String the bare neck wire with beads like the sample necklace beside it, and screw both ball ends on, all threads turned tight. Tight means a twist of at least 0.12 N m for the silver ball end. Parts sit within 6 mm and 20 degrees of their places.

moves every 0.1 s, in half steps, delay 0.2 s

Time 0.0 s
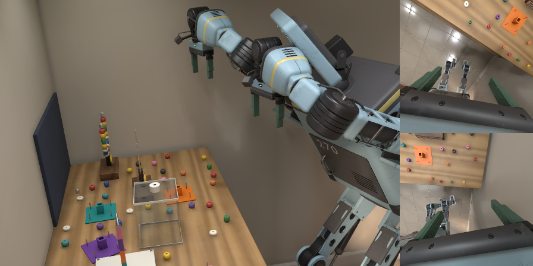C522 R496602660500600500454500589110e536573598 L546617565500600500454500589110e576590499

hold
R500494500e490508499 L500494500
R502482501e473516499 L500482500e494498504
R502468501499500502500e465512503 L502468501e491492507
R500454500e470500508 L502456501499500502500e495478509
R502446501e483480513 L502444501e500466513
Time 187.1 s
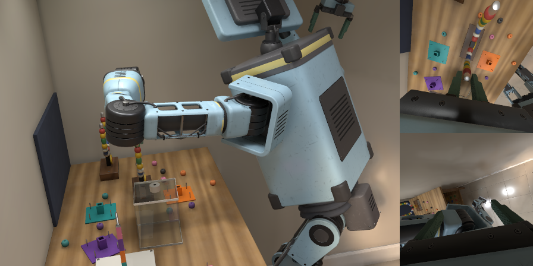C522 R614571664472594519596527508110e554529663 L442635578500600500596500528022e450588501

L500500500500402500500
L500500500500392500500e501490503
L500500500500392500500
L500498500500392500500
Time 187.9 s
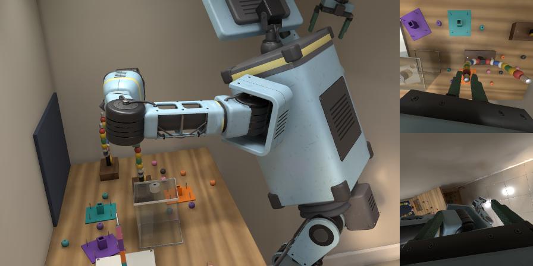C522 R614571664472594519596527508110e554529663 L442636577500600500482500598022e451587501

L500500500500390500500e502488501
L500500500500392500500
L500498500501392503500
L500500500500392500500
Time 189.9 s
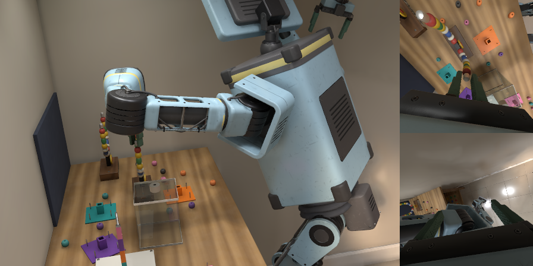C522 R614571664472594519596527508110e554529663 L442636577500600500592500460022e452580500

L500500500500490500500
L500500500
hold
L500500500500500500478
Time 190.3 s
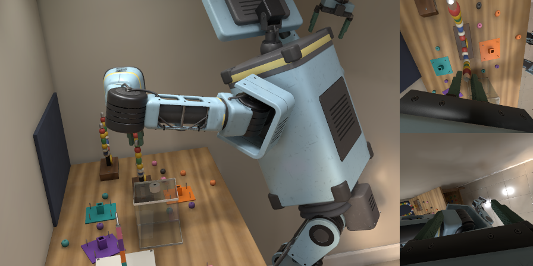C522 R614571664472594519596527508110e554529663 L442636577500600500597500477022e452579500

hold
hold
hold
L500500500500524500500
L500500500500568500500
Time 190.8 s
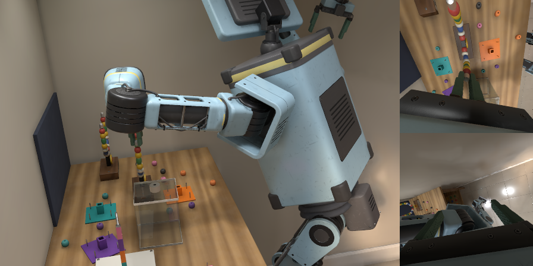C522 R614571664472594519596527508110e554529663 L442636577500600500597500477013e452580500

L500500500500598500500e499502504
L500500500500608500500
L500500500500610500500
L500500500500608500500
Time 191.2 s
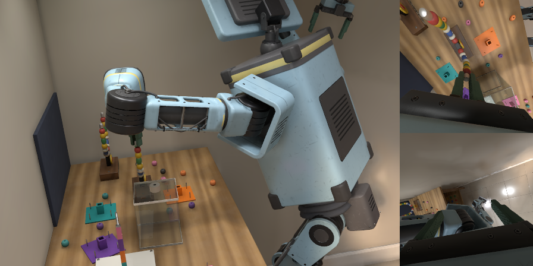C522 R614571664472594519596527508110e554529663 L442636578500600500571500430013e452581500

L500500500499608502500e499502504
L500500500499608502500
L500500500500608500500
L501500498500608500500
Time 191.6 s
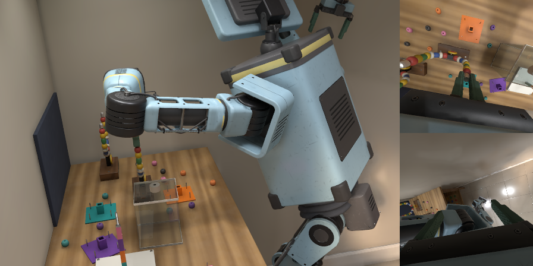C522 R614571664472594519596527508110e554529663 L442636578500600500497500400013e452582500

L501500498500608500500e499502502
L501500498498608499500
L499500497500608500500
L499500497500608500500
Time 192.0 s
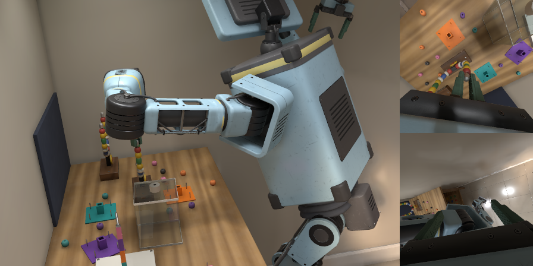C522 R614571664472594519596527508110e554529663 L442636578500600500425500434013e451583500

L499500497499608502500e500502500
L499500497499608502500
L499500497500610500500
L499500497498610499500e499502504
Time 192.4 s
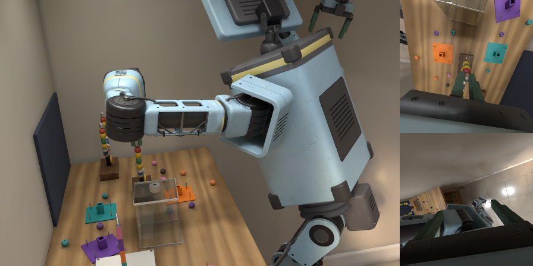C522 R614571664472594519596527508110e554529663 L442636578500600500401500511013e451585500

L499500497499608502500
L499500497500608500500
L499500497498608499500
L499500497500608500500e500500500
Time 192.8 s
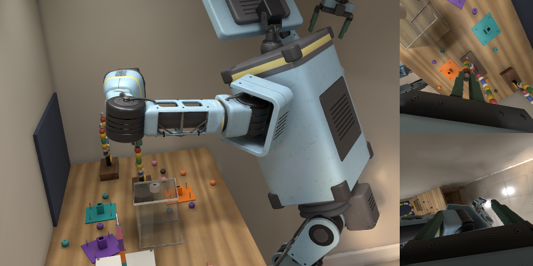C522 R614571664472594519596527508110e554528663 L442636578500600500441500581013e451586500

L498500499500608500500
L498500499499608502500
L498500499500608500500
L498500499500608500500e499502502
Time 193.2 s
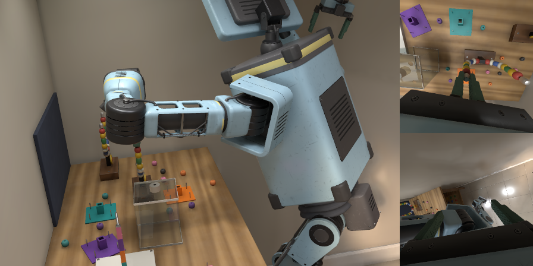C522 R614571664472594519596527508110e554529663 L442636578500600500519500598013e451587500

L498500499499608502500
L498500499499608502500
L498500499500584500500
L498500499500540500500
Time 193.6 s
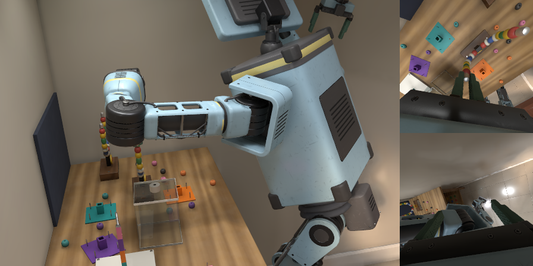C522 R614571664472594519596527508110e554529663 L442636578500600500585500553013e450589501

hold
hold
L498500499500500500510
hold
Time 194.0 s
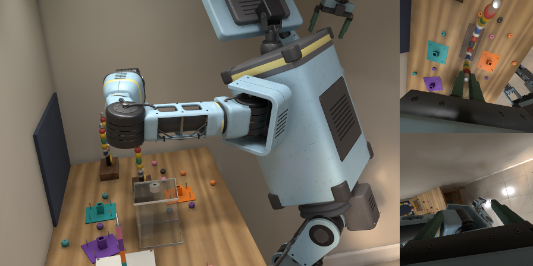C522 R614571664472594519596527508110e554529663 L442636578500600500596500527013e450589501

hold
hold
L500500500499492502500
L500500500499454502500e501488503
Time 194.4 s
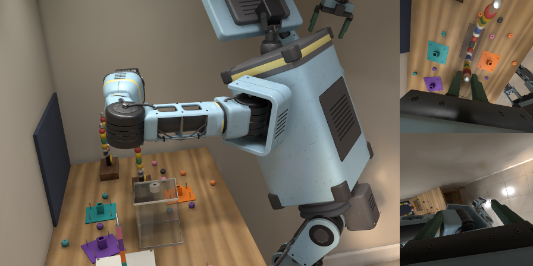C522 R614571664472594519596527508110e554529663 L442636577500600500596500527023e450589501

L502500501500414500500
L500498500500396500500
L500500500500392500500
L500500500502392501500e501496496
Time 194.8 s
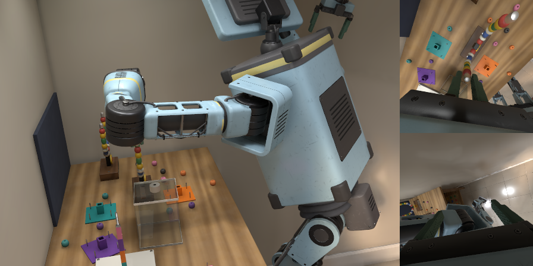C522 R614571664472594519596527508110e554529663 L442636577500600500575501566023e451588501

L500500500502392501500
L500500500500392500500e501490503
L500498500500392500500
L500500500500390500500
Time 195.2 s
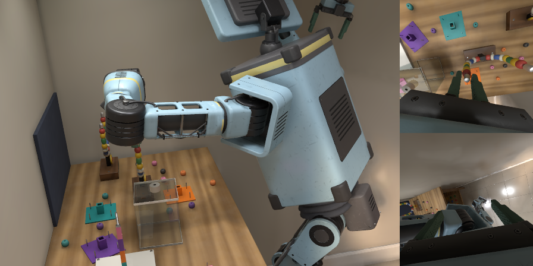C522 R614571664472594519596527508110e554529663 L442636577499600500503500600023e451587501

L500504500501390498500
L500500500502392501500e501494496
L500500500500392500500
L502498501500392500500
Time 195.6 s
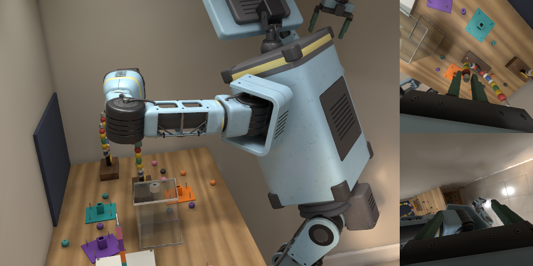C522 R614571664472594519596527508110e554529663 L442636578500600500428500570023e451586500

L499496502502392501500e503490497
L500502500500392500500
L500500500500392500500
L500502500500392500500e501496498
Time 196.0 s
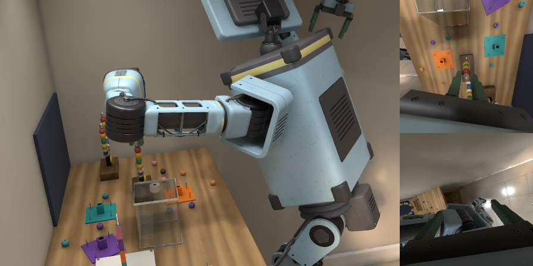C522 R614571664471594519596528508110e554528663 L442635578500600500400500495023e451584500

L500500500500392500500
L500500500500392500500
L500498500500392500500e503488499
L500500500500392500500
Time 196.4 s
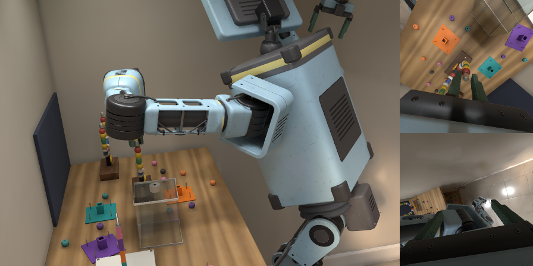C522 R614571664472594519596527508110e554529663 L442636578500600500436500423023e451584500

L500500500500392500500
L500502500500392500500
L500500500500390500500e501488503
L502500501500392500500
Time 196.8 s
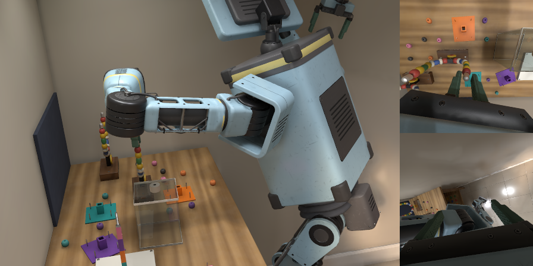C522 R614571664472594519596527508110e554529663 L442636577500600500512500401023e452582500

L500498500500392500500
L500498500500392500500
L500500500500398500500e500490500
L500500500500436500500
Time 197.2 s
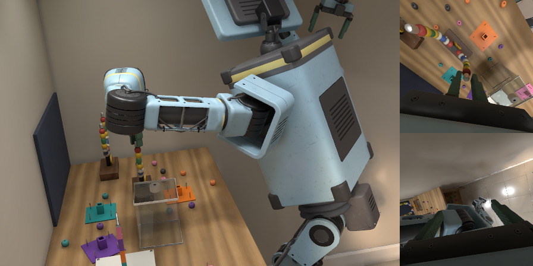C522 R614571664472594519596527508110e554529663 L442635577500600500581500442023e452580500

hold
L500502500
hold
L500500500500500500477
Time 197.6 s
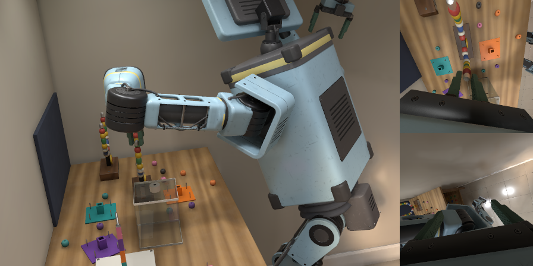C522 R614571664472594519596527508110e554529663 L442635577500600500597500477023e452579501

hold
hold
hold
L500500500500508500500
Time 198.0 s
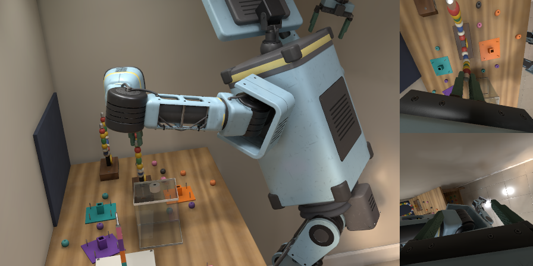C522 R614571664472594519596527508110e554529663 L442636577500600500597500477013e452579501

L500500500500546500500
L500500500500586500500
L500500500500604500500e499504497
L500500500500608500500
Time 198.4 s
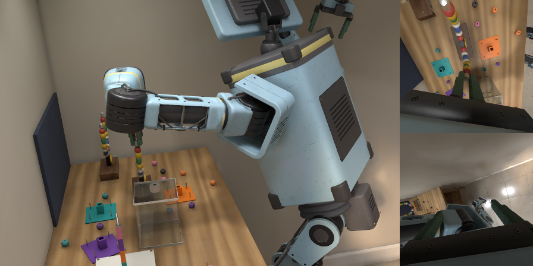C522 R614571664472594519596527508110e554529663 L442636577500600500589500454013e452581500

L500500500500608500500
L500500500500608500500
L500500500500610500500e499502502
L500500500500610500500
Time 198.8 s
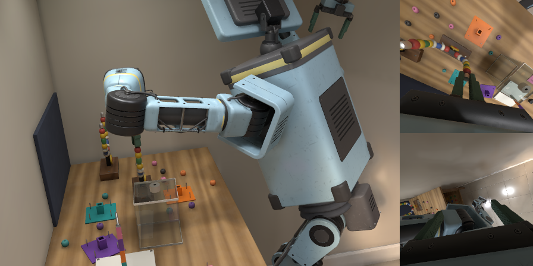C522 R614571664472594519596527508110e554529663 L442636578500600500527500404013e451582500

L500500500500608500500
L501500498500608500500
L501500498500608500500e500502500
L501500498500608500500
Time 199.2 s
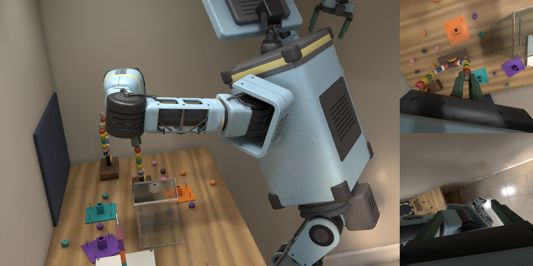C522 R614571664472594519596527508110e554529663 L442636578500600500448500415013e451584500

L499500497500608500500
L499500497498608499500
L499500497500608500500e500500500
L499500497500608500500
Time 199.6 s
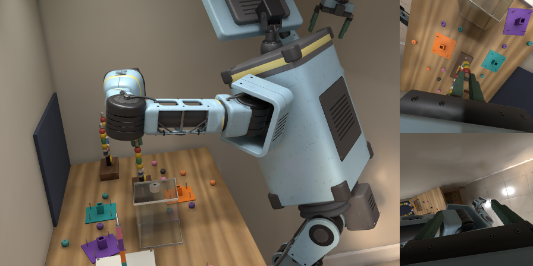C522 R614571664472594519596527508110e554529663 L442636578500600500402500481013e451585501

L499498497499608502500
L499498497499608502500
L499498497500608500500e500502500
L499498497500608500500
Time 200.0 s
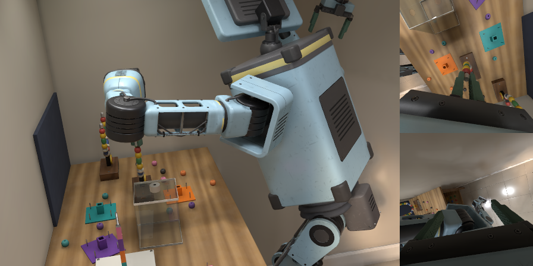C522 R614571664472594519596527508110e554529663 L442636578500600500419500559013e451586500

L497498497499608502500
L497498497499608502500e499504502
L496498499500608500500
L498498499500608500500
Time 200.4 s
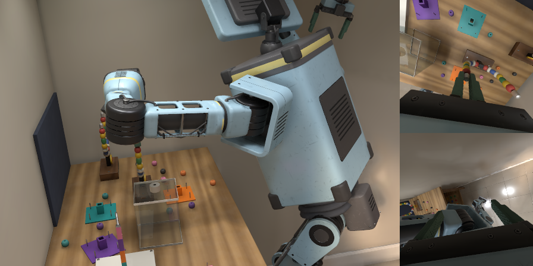C522 R614571664472594519596527508110e554529663 L442636578500600500488500599013e451587500

L498498499499608502500e499500502
L498498499499608502500
L498498499500608500500
L498498499500602500500e500500500
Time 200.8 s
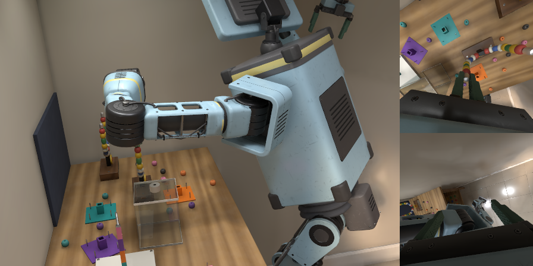C522 R614571664472594519596527508110e554529663 L442636578500600500565500576013e450588501

L498498499500562500500
L498498499500522500500
hold
hold
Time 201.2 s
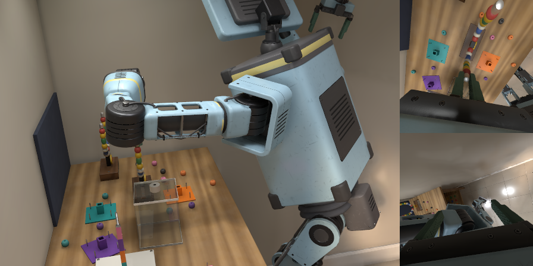C522 R614571664472594519596527508110e554529663 L442636578500600500596500528013e450588501

L498498499500498500510
hold
hold
hold
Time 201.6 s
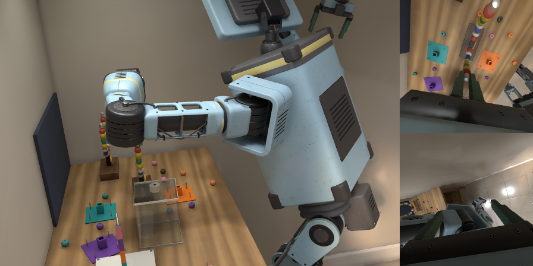C522 R614571664472594519596527508110e554529663 L442636578500600500596500527022e450588501

L500500500500492500500
L500500500500456500500
L500500500499416502500
L500500500500398500500
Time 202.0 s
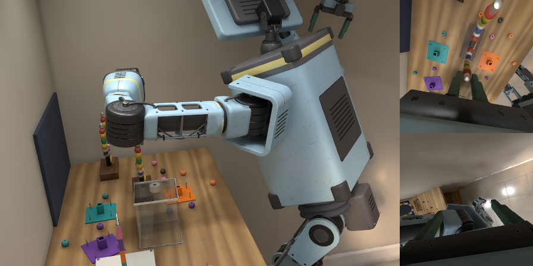C522 R614571664472594519596527508110e554529663 L442635577500600500594500534023e450588501

L502500501500396500500e501494496
L500502500500396500500
L500500500500396500500
L500500500500396500500e501494498
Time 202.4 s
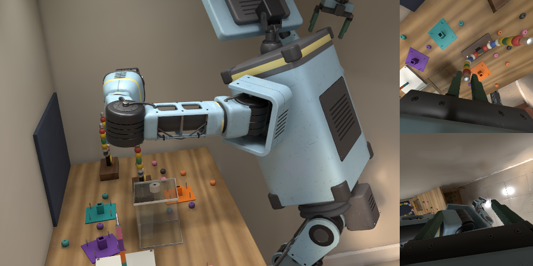C522 R614571664472594519596527508110e554529663 L442635577500600500545500589023e451587501

L500500500500396500500
L502500501500394500500
L500498500502394501500e503492497
L500500500500396500500
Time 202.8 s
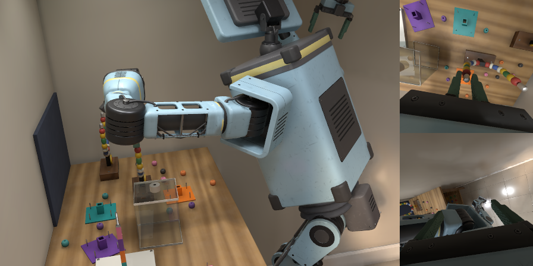C522 R614571664472594519596527508110e554529663 L442636577500600500468500595023e451587501

L500500500500396500500
L500504500500394500500e502490501
L500498500500394500500
L500498500500396500500
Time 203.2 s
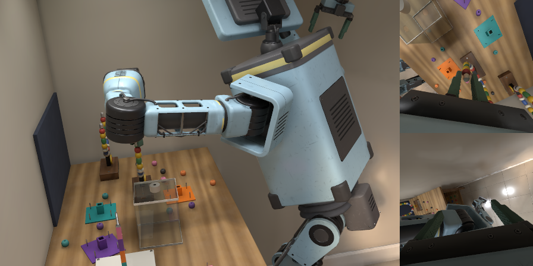C522 R614571664472594519596527508110e554528663 L442636577500600500410500543023e451585500

L500502500500396500500
L499500502499396502500
L500500500500396500500e501488503
L500500500500396500500
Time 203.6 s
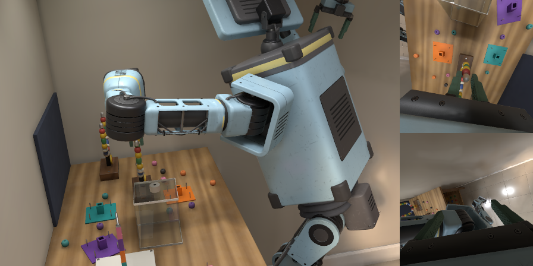C522 R614571664472594519596527508110e554528663 L442636577500600500406500466023e451584501

L500498500500394500500
L500498500500396500500
L500500500500402500500
L500500500500438500500
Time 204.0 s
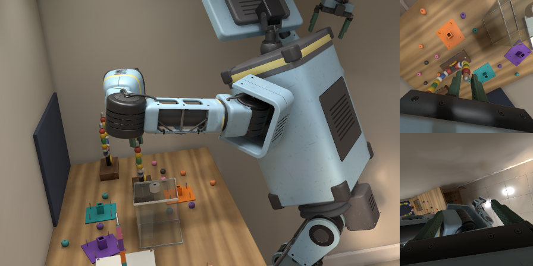C522 R614571664472594519596527508110e554529663 L442635578500600500459500409023e451583500

hold
hold
hold
L500500500500500500477
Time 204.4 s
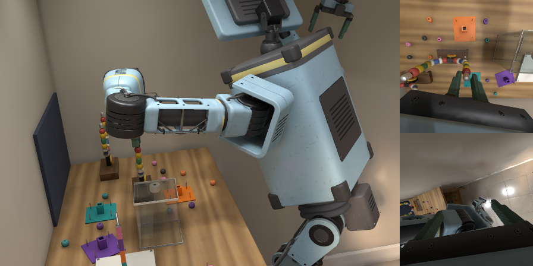C522 R614571664472594519596527508110e554529663 L442635577500600500495500400023e451583500

hold
hold
hold
L500500500500520500500e501492503
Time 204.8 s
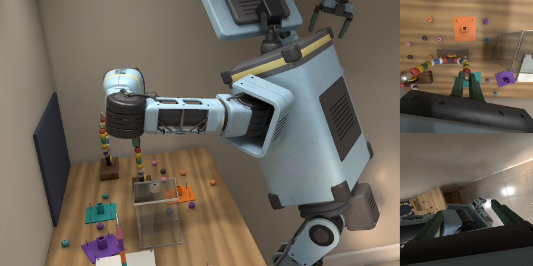C522 R614571664472594519596527508110e554529663 L442635578500600500495500400013e451583500

L500500500500556500500
L501500498500582500500
L501500498500588500500
L501500498500588500500
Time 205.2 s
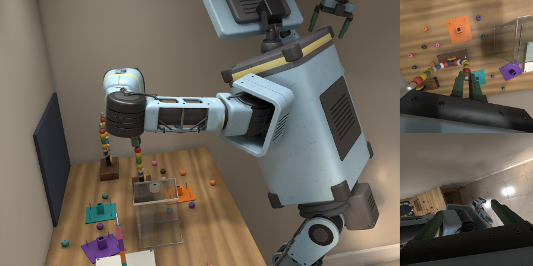C522 R614571664472594519596527508110e554528663 L442635578500600500459500409013e451583500

L501500498500588500500e499500502
L501500498500590500500
L499500497500590500500
L499500497500588500500
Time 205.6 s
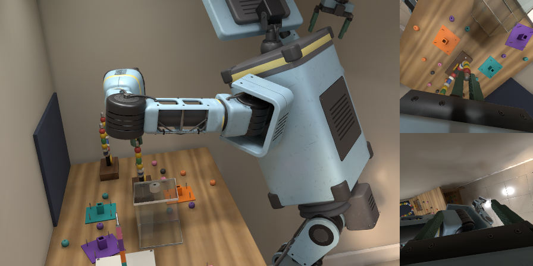C522 R614571664472594519596527508110e554529663 L442635578500600500411500454013e451584501

L499500497500588500500
L499500497500578500500e500500500
L499500497500558500500
L499500497500544500500
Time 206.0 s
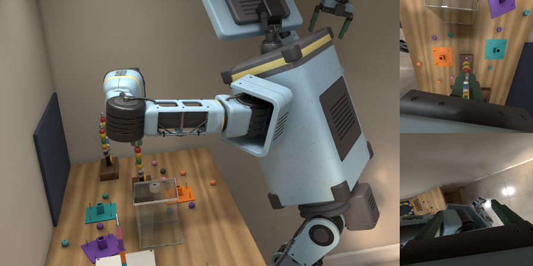C522 R614571664472594519596527508110e554529663 L442635578500600500401500517013e451585501

L499500497500540500500
L499500497500540500500
L499500497500540500500
L499500497500538500500
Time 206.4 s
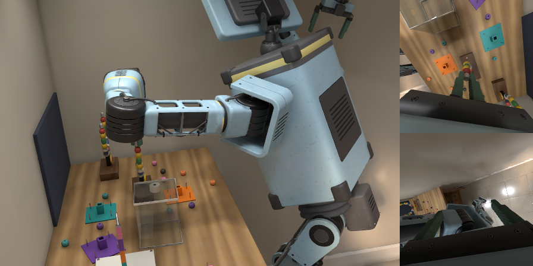C522 R614571664472594519596527508110e554529663 L442635578500600500412500548013e451586501

L499500497500538500500
L497500497500540500500e501498498
L497500497498540499500
L497500497497538501500
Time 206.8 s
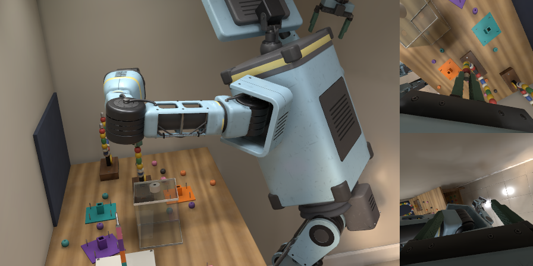C522 R614571664472594519596527508110e554529663 L442636578500600501430500572013e451586500

L497500497499538502500
L497500497500540500500
L497500497500540500500
L497500497499534502500
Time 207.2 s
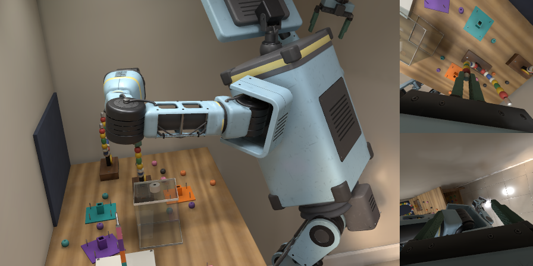C522 R614571664472594519596527508110e554529663 L442636578500600500455500589013e451587501

L500500500500500500500
L500500500
hold
hold
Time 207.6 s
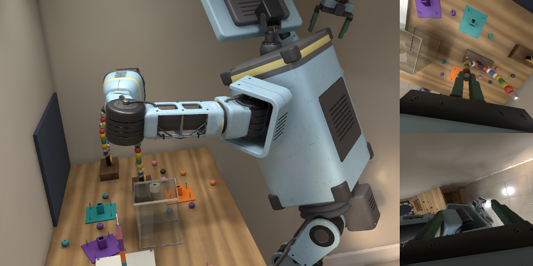C522 R614571664472594519596527508110e554529663 L442636578500600500462500593013e451587500

hold
L500500500500502500500
L500500500500514500500
L500500500500528500500
L500500500500536500500
L500500500500538500500
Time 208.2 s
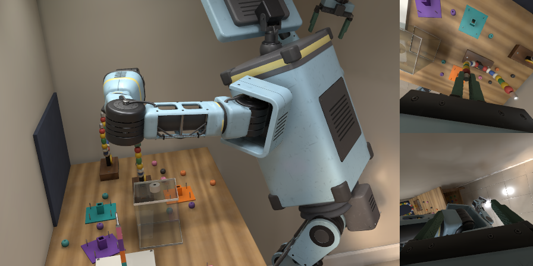C522 R614571664472594519596527508110e554529663 L442636578500600500469500595013e451587500

L500500500500538500500
L500500500500536500500
L500500500500522500500
hold
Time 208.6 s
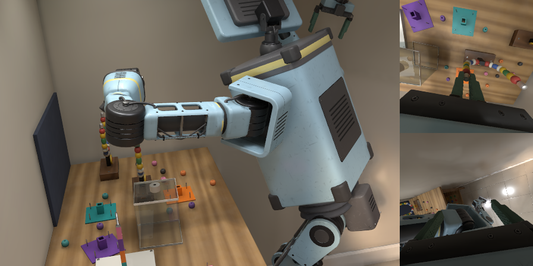C522 R614571664472594519596527508110e554529663 L442636578500600500496500600013e450588501

hold
L500500500500500500524
hold
hold
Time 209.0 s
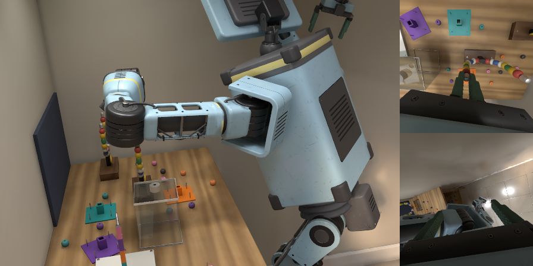C522 R614571664472594519596527508110e554529663 L442636578500600500503500600014e450588501

hold
L503496499
L506474496e504484495
L515452493e506474496
